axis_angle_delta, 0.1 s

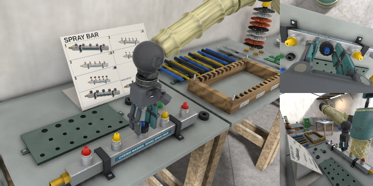R 651 3 106, -1 0 -100, 26 96 0, 49. Base. Camera 273 530 613, 52 -68 -52, -77 -63 6

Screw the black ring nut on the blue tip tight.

position: 0.0 0.0 0.0; rotation: 0.05 0.01 1.00 4.0; gripper: 2.8
base: 0.0 0.0 0.0
